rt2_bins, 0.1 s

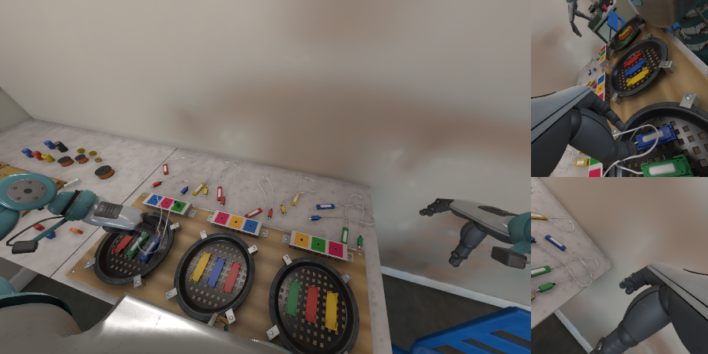R 440 -315 134, 0 0 -100, 99 17 0, 96, tips 15 -12 123, 21 106 124, 4 106 125. L 270 390 72, 8 3 -100, -35 94 0, 11, tips 15 -28 125, 15 -65 125, 6 -44 74. Base. Head 16 48. Camera 162 22 523, 64 18 -74, 27 -96 0

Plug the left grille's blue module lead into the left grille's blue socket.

0 128 128 128 128 128 128 0 128 128 128 128 128 128 128 128 128 131 129 133 130 125 141 225 128 128 128 128 128 128 128 128 128 128 128 128 128 128
